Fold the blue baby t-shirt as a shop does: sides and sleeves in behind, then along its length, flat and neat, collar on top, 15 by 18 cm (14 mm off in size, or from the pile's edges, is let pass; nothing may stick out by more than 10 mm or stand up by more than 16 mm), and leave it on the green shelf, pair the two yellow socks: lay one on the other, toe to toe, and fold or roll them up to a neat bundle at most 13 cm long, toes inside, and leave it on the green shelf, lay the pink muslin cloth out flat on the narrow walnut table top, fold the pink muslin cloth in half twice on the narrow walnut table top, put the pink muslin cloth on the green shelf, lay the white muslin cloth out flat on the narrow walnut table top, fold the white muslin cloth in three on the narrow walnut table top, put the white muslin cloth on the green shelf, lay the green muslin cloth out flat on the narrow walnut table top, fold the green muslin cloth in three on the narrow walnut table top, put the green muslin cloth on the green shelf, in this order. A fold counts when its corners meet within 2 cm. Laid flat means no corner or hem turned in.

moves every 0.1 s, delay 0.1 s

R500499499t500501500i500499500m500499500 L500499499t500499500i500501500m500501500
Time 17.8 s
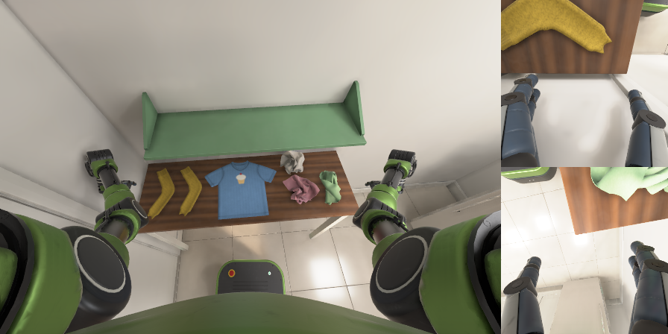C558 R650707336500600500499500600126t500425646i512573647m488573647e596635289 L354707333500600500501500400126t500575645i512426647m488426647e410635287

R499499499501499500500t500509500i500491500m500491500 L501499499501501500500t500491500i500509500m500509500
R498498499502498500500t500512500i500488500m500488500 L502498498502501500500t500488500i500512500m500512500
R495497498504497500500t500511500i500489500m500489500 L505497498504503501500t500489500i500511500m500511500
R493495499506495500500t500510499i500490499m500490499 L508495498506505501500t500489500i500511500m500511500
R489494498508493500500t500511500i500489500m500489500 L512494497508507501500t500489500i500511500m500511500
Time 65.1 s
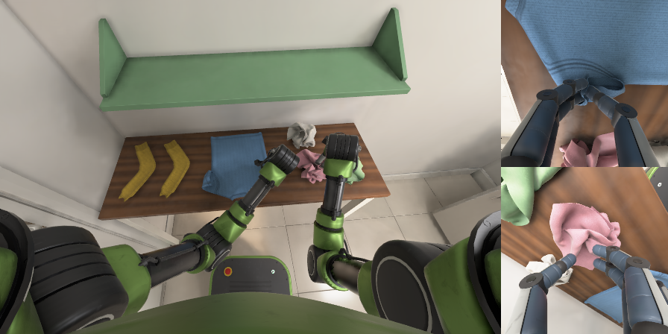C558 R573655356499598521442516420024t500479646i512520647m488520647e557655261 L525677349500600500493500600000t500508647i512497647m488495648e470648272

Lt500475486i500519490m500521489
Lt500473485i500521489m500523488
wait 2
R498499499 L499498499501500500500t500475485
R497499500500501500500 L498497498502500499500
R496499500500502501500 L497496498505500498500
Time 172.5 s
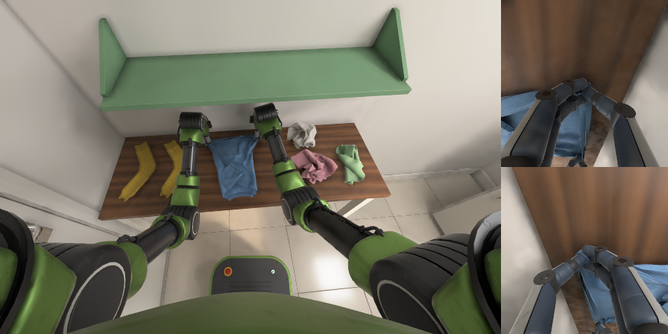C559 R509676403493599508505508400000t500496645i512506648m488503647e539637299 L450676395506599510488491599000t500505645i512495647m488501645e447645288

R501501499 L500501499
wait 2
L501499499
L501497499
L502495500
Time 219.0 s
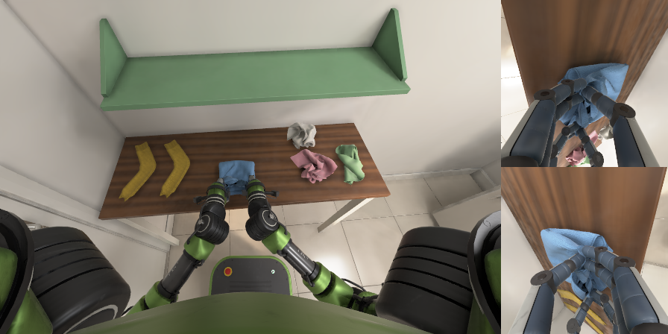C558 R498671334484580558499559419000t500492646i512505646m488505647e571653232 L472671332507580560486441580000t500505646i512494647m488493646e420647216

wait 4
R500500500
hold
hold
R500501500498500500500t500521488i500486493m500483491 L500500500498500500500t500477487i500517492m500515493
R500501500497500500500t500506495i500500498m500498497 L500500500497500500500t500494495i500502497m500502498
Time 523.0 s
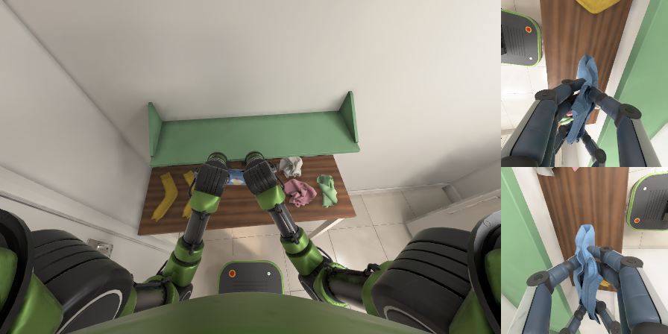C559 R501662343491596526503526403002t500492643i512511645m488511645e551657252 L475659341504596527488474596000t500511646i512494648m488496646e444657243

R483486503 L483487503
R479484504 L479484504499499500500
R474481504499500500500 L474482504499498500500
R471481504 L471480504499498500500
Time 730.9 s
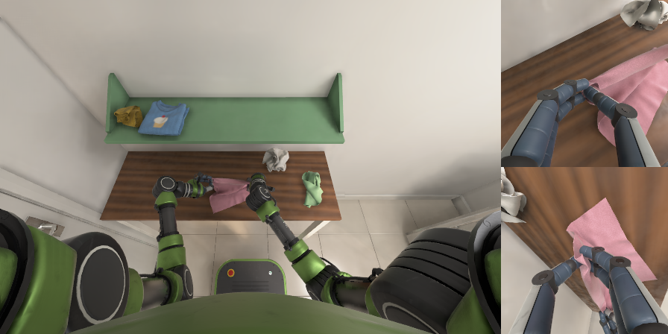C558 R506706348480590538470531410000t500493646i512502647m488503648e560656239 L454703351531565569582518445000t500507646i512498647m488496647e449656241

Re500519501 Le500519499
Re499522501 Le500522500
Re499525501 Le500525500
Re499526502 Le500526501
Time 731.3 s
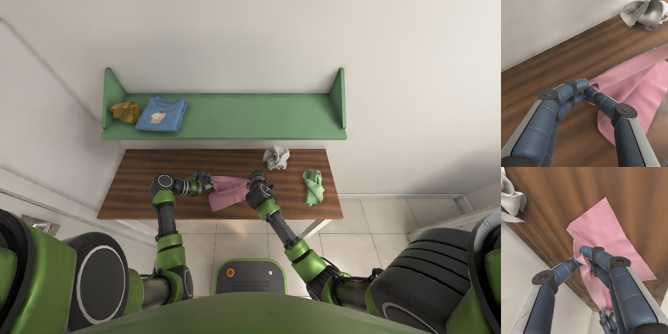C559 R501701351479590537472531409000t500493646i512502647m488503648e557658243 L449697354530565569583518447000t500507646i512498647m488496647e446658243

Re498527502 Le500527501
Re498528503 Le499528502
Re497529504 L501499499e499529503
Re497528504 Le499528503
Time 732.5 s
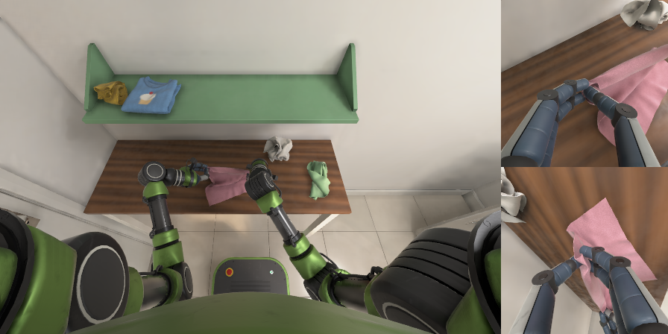C558 R497681350480590538471531409000t500493646i512502647m488503648e551657244 L444678354531565569582518446000t500507646i512498647m488496647e440657245

hold
R500500501499500500500 L501501501
R500501504 L500502502499500501500
R500502508498499499500 L500504505498500502500
R500503512 L499506507497500502500
R499505517497499498500 L498509510496501503500
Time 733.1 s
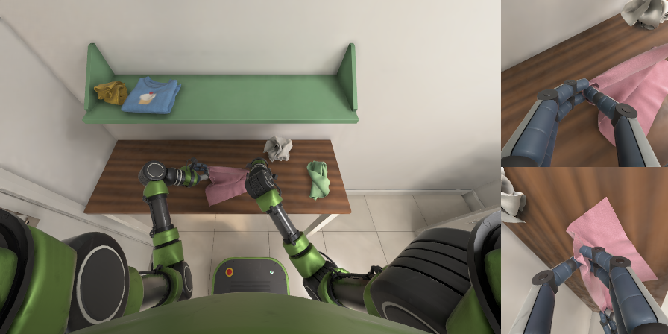C558 R497682352480591536472530409000t500493646i512502647m488503648e549657246 L444679355530566569582519446000t500507646i512498647m488496647e440657247

R499506521497499498500 L497511513495501503500
R498508525496498498500 L497512517493501504500
R498509528496498497500 L497513519493501505500
R498509529495498497500 L497513522492501505500
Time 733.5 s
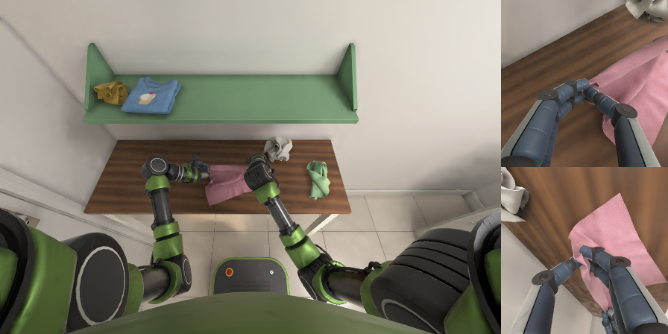C558 R496685360481593532474527407000t500493646i512502647m488503648e545656254 L443683360528572563581518444000t500507646i512498647m488496647e438657254

R498509530495498497500 L498513522492501505500
R498509530495498497500 L498513523492500505500
R499509531495498497500 L498513524492500505500
R499509531495498498500 L498513525493501505500
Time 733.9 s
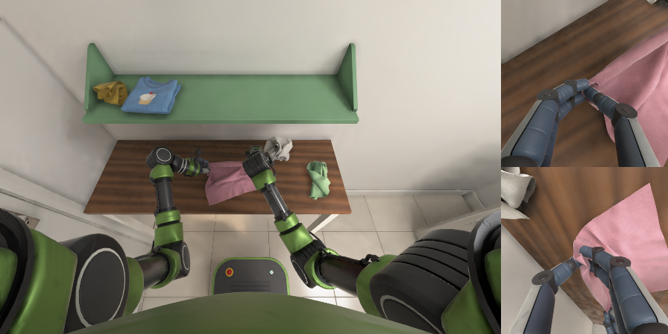C558 R495688368484595527477523405000t500493646i512502647m488503648e540654263 L442687366525578557580517442000t500507646i512498647m488496647e436655263

R499509531495498497500 L498512526493501505500
R498510531495498497500 L498512527493501505500
R498509530495498497500 L498511528493501505500
R498509528496498497500 L498510527494501505500
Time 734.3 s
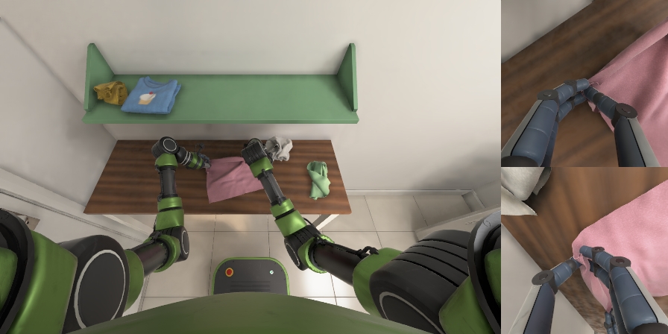C558 R500689382486597520479517404000t500493646i512502647m488503648e540649278 L446690379521584550578516439000t500507646i512498647m488496647e439649279

R499508526496499498500 L499509525494501505500
R500507522497499498500 L500507521495501504500
R500505518497499498500 L500505518496501503500
R500504513 L500503513497501502500
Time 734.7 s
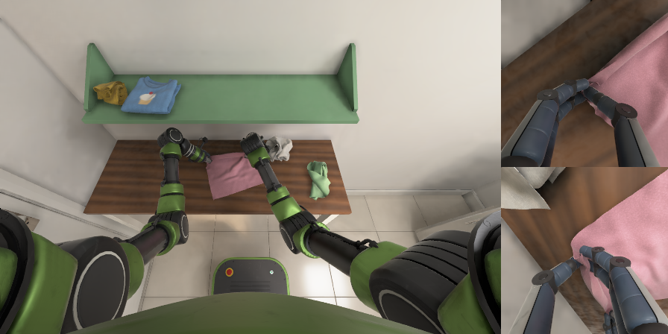C558 R499692390489598516481513403000t500493646i512502647m488503648e538644286 L446693387518588544576516437000t500507646i512498647m488496647e438645288

R500503509 L500502510
hold
hold
R501499500500500500500
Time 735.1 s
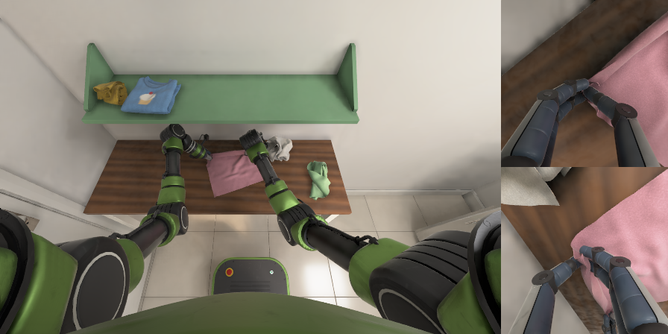C558 R499693393490598514482512402000t500493646i512501647m488503648e537643289 L445694390517589542576516437000t500507646i512498647m488496647e437643292

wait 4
Rt500524486 L500499499t500476486
R501499500t500513491i500492494m500490493 L499499500t500486492i500508495m500509494
R501499501t500490499i500515500m500515500 Lt500510499i500485500m500489499
Rt500473500i500529501m500529500 L499498500t500528500i500470501m500474500
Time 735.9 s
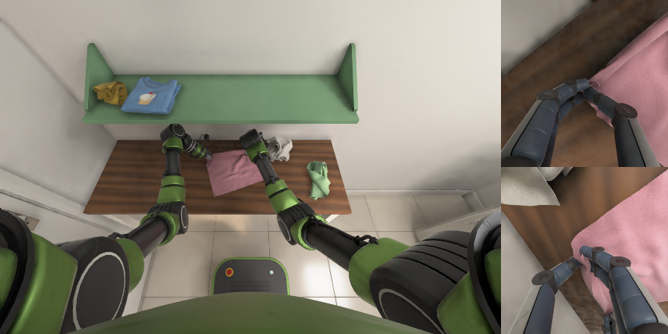C558 R499693393490598514482512402000t500493645i512502646m488504647e537643289 L445694390517589542576516437000t500507645i512497647m488495647e437643292

R501498501t500472501i500535501m500528500 L499498500t500529501i500471501m500467500
R501498501t500474500m500522499 Lt500526500i500478500m500474500
R501498501t500487500m500514499 L499498500t500512500i500486499
R501499501t500494500 Lm500494500
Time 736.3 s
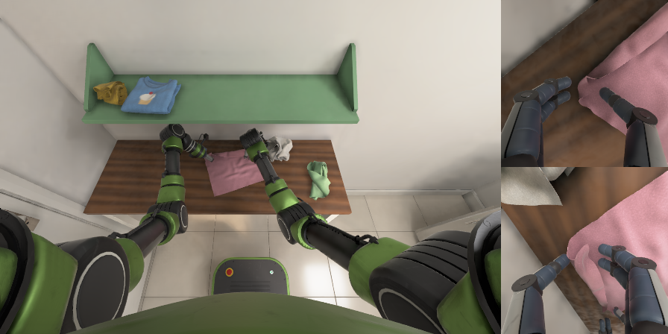C558 R499693394490598514482512402051t500464645i512534647m488531647e536642290 L445694390517589542576516437052t500536645i512469647m488466647e437643292

R501499501 L499498500m500498500
R501499501 L499498500
R501499501
R501499501 L499498500
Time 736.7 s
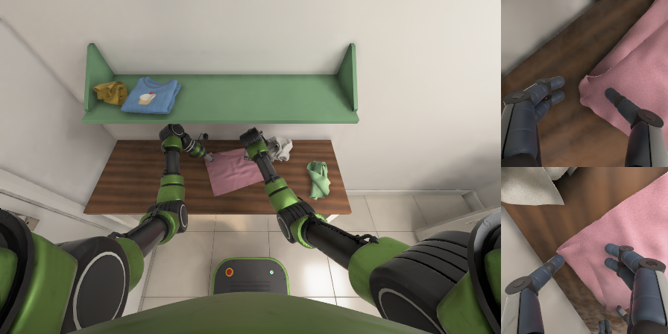C558 R499693395490598514482512402059t500461646i512538647m488537647e536642290 L444694391517589542576516437059t500539646i512462647m488463647e437643293

R501498501
L499498500
R501498501
L499498500
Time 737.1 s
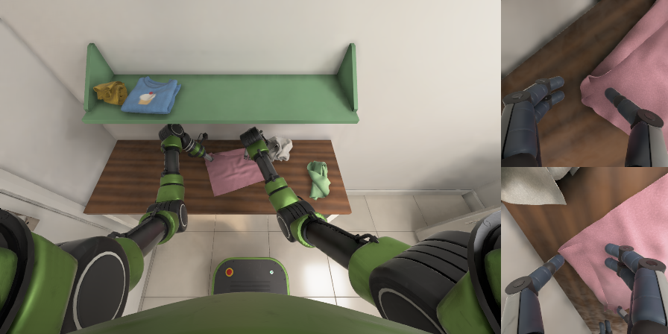C558 R499693395490598514482512402059t500461646i512538647m488537647e536642291 L444693391517589542576516437060t500539646i512462647m488463646e437642293

R502497500 L498497500
R502496499501500501500 L497496499
R503493498502500501500 L494494498
R504491497502500501500 L491491497501500500500
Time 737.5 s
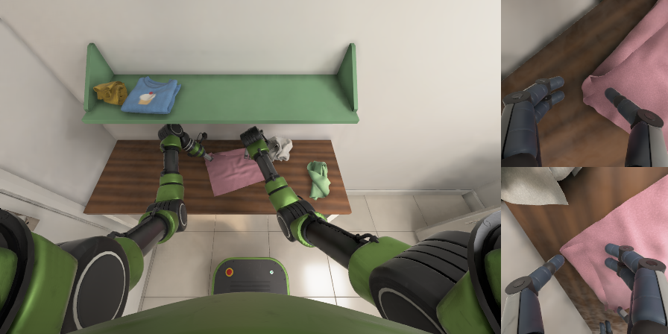C558 R500692396489598514482512402059t500461646i512538647m488537647e537642290 L443693391517589542576516437060t500539646i512462647m488463646e436642293

R505488496503500501500 L488489497502500500500
R505486496504500502500 L486487497
R505486496504500502500 L486487497502500500500
R505487496503500502500 L487488497
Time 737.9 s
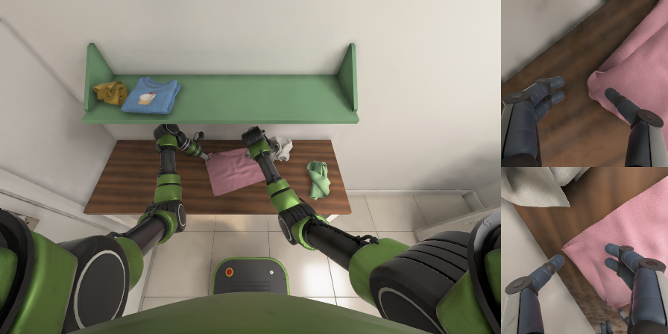C558 R501688395488598518481516403059t500461646i512538647m488537647e538644288 L438689390517588544576517437060t500539646i512462647m488463646e435642292

R504490497502500501500 L490491498
R503492498502500501500 L493493498501500501500
R502495498
hold
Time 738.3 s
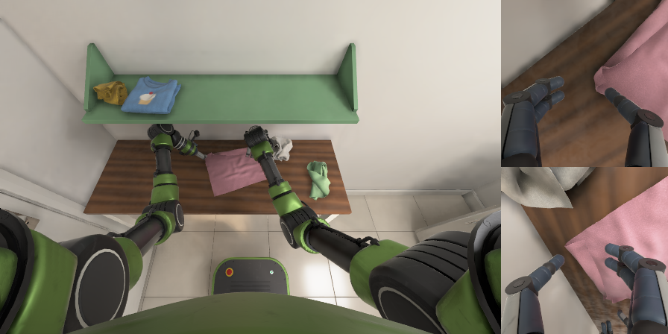C558 R502685394487597521481518403059t500461646i512538647m488537647e539645286 L436687390517588545576518437060t500539646i512462647m488463646e434643292

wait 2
L500499499
hold
Rt500508500i500492500m500492500 Lt500491500i500508500m500508500
Rt500512500i500488500m500488500 L501499498501501501500t500488500i500512500m500512500
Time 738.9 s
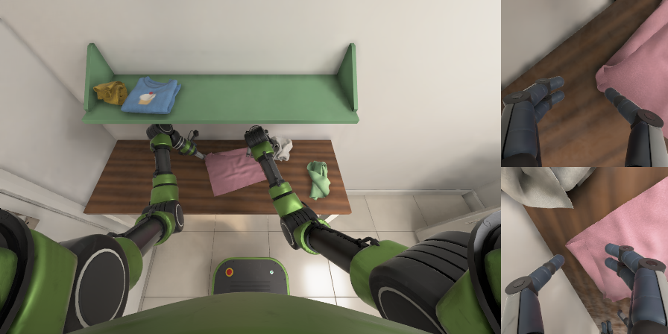C558 R502685394486597521481518403057t500462646i512537647m488537647e539645286 L435687390517588545576518437058t500538646i512463647m488463647e434643292

Rt500512500i500488500m500488500 L501499496503504502500t500488500i500512500m500512500
Rt500512500i500488500m500488500 L501499494505506504500t500487500i500512500m500512500
R501500499499499500500t500512500i500488500m500488500 L501499491507509505500t500488500i500512500m500512500
R500500499499499499500t500504499i500497499m500497499 L501499489508511507500t500496498i500503499m500503499
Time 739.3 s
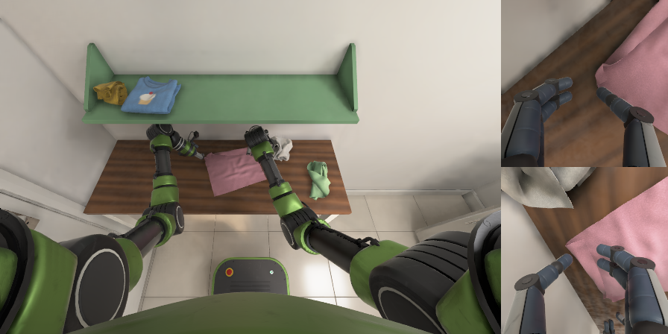C558 R502685394486597521481518403028t500477646i512522647m488522647e539645286 L435687389516586548571523434027t500522646i512478647m488478647e435644290

R500501499499499499500t500511496i500491497m500491497 L501499488510514509500t500489496i500509498m500509498
R500501499499499499500t500502499i500498499m500498499 L501500487511516511500t500498499i500502499m500501499
R500501500499499499500t500510497i500492498m500492498 L501500486512517512500t500490497i500508498m500507498
R500501500499499499500t500514495i500489497m500489497 L501500486512518512500t500486495i500512497m500511497
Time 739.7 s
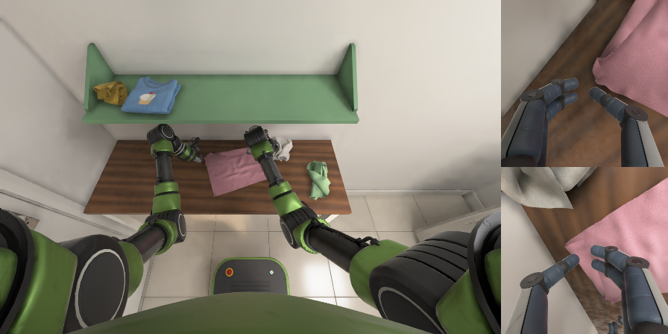C558 R502686394487597519483517403015t500484644i512516645m488516645e539644287 L435687385516582555557538427015t500515644i512483645m488483645e436647284

R500501500499499499500t500497501i500502501m500502501 L501499486513518512500t500502501i500499501m500499501
R500501499499499499500t500502500i500497500m500498500 L501500487513518512500t500498500i500503500m500503500
R499501499499498499500t500491505i500505503m500505503 L500500488513518512500t500510505i500494503m500495503
R499501499498498499500 L500500489513519512500
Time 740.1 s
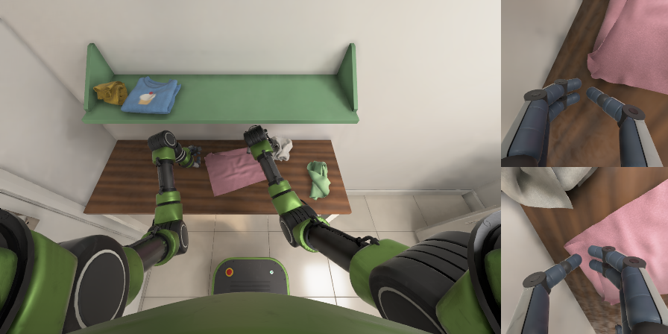C558 R502686394488598518484516403008t500488643i512513645m488513645e538644288 L435687382517576563536555424007t500511643i512487645m488487645e438650277

Rt500495502 L500500490513519512500i500497501
R500501500499499499500 L500500490513519512500
R500501499499499499500m500501500 L500499491511518513500t500501500
R500501499499499499500 L500500492508518515500
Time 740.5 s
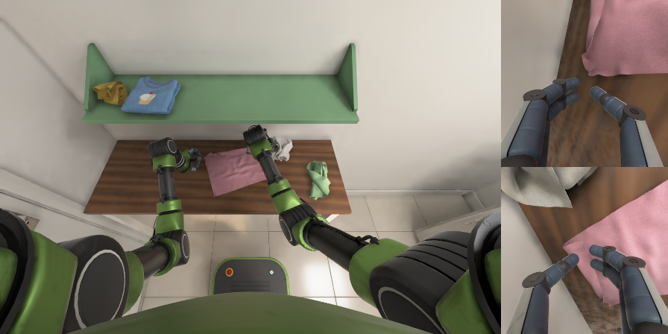C558 R501687395489598516486514402015t500483645i512515646m488515646e538643289 L435687379522569569512568428016t500517646i512484646m488484647e440652270

R500501499499499499500 L501499493506518517500
R500501500499499499500 L501500494505518518500
R500501500498499499500 L501499494505518518500
R500501499498498499500 L500499494504518518500
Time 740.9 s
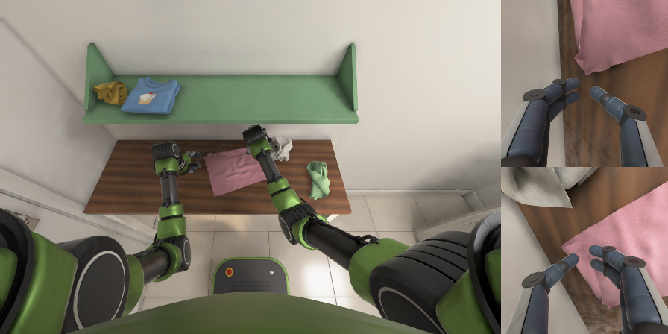C558 R501688395490599514487513402016t500483645i512515646m488516646e538643290 L435687377523569569485572433016t500517646i512484646m488484647e441653267

R500501499 L500500494504518517500
R500501499499499499500 L500499495504517517500
R499501499499499499500 L501500496505517518500
R499501499499499498500 L501499496505518518500
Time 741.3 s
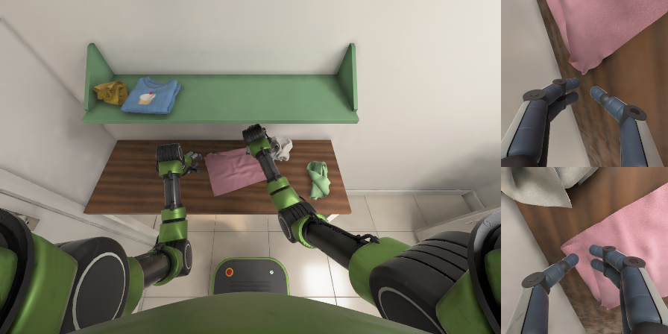C558 R501688395491599512489511401016t500483645i512515646m488516646e537642291 L435687376523570568459570442016t500517646i512484646m488484647e443654265

R500501499498498499500 L501500496505518518500
R500501499 L501500497504518518500
R500501499499499499500 L501500498503518517500
R500501499499499499500 L501499499501519517500
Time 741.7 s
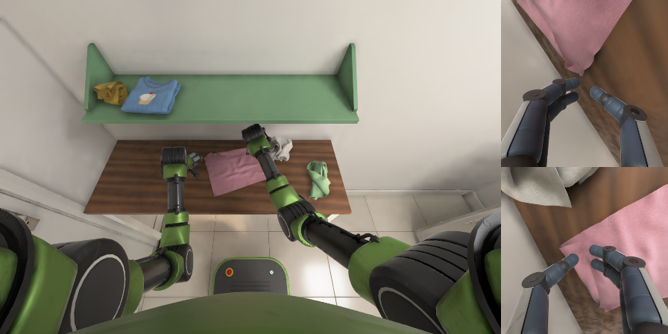C558 R500689395492599511491510401016t500483645i512515646m488516646e537642291 L435687375523571566435562455016t500517646i512484646m488484647e444654262

R500501500499499498500 L502499500499519516500
R499501500 L503500501498519516500
R499501500499499499500 L504500502497519516500
R499501499498499499500 L504500502497519516500
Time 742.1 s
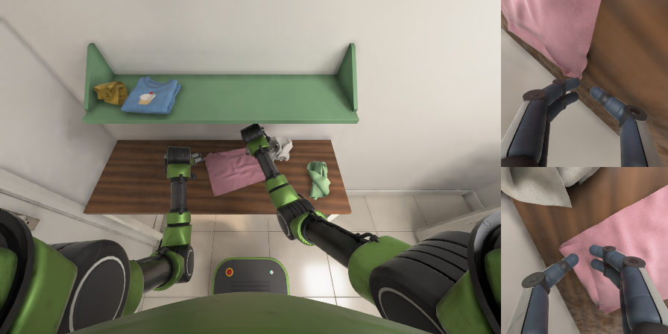C558 R500689395494599509492509401016t500483645i512515646m488516646e536641292 L436688375523577560418548470016t500517646i512484646m488484647e444654263

R500501499498498499500 L505500503496520516500
R500501499 L506500503496520516500
R500501499499499499500 L506500504496520516500
R500501499499499499500 L507501504497520516500
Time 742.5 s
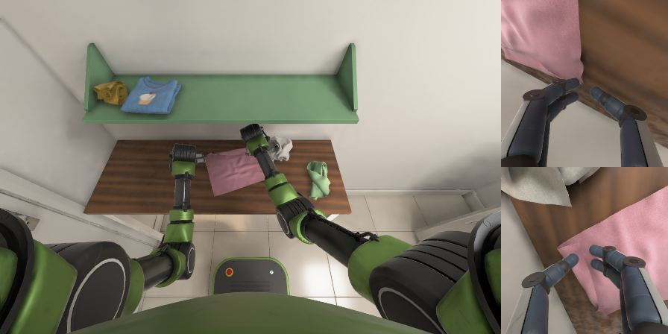C558 R500690395495600507493507400016t500483645i512515646m488516646e536640293 L437688376521583552406532488016t500517646i512484646m488484647e445654265

R500501499499499499500 L507501504497519516500
R500501499499499499500 L507501505497519516500
R500501499499499499500 L507501505496520515500
R500501500499499499500 L507501505496520515500
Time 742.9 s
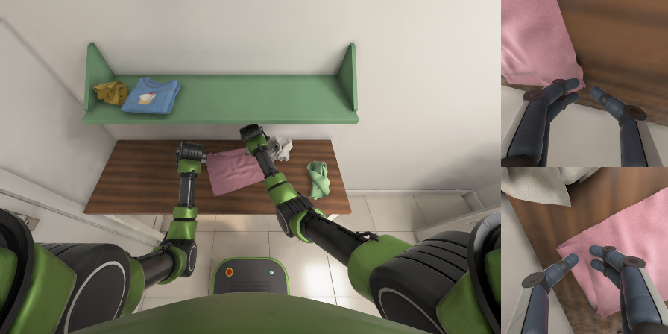C558 R500691395496600506494506400016t500483645i512515646m488516646e535640294 L439689378517588544401515508016t500517646i512484646m488484647e446653267

R499501500498498499500 L507501506494520513500
L508502506492521511500
R499501499498498499500 L507501507491521510500
L508502508490521509500
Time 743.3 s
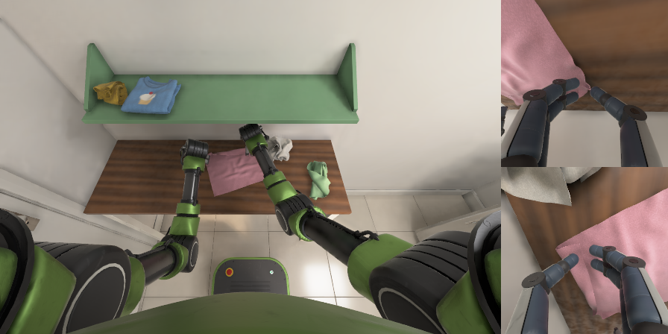C558 R499691395497600504496504400016t500483645i512515646m488516646e535639295 L441690380514593533405503530016t500517646i512484646m488484647e447652271

R500502499499499499500 L508502509490521509500
R500501499499499499500 L509502510489521509500
R500501499499499499500 L509503510489521509500
R499501499498498499500 L509503511490522509500
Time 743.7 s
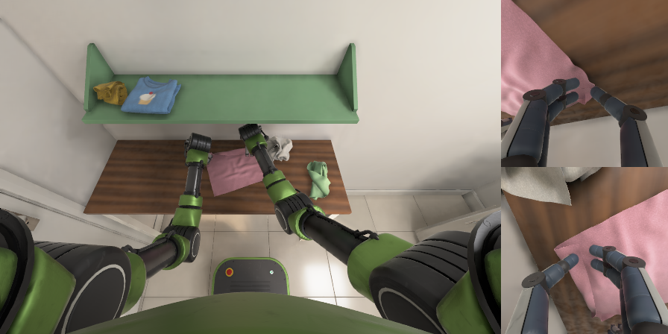C558 R499692395498600503498503400016t500483645i512515646m488516646e534638296 L444691383510598519414499551016t500517646i512484646m488484647e448650278

L509503511490521508500
R500501500499499499500 L509503510490519507500
R500501499499499499500 L509502509492517507500
L508502508493514506500
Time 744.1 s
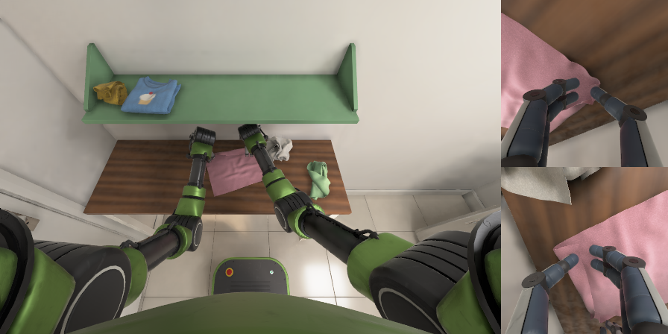C558 R499693395499600501499501400016t500483645i512515646m488516646e534637297 L446692386505600506427499568016t500517646i512484646m488484647e449647285

R500500499499499499500 L506501506495511505500
L504500504496508503500
L503500502497506502500
hold
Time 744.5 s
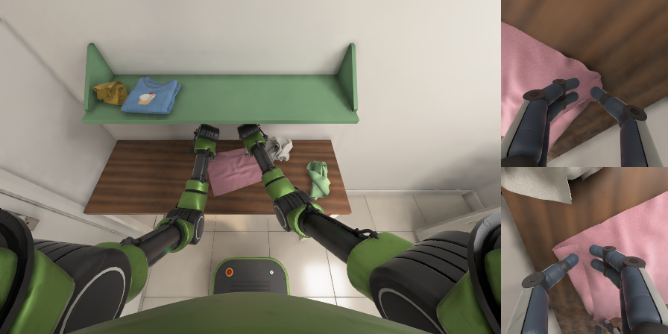C558 R499693395500600500500500400016t500483645i512515646m488516646e533637297 L448693388500600500435500576016t500517646i512484646m488484647e450645288

hold
hold
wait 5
R500501499 L501500499
R500502499 L501501499
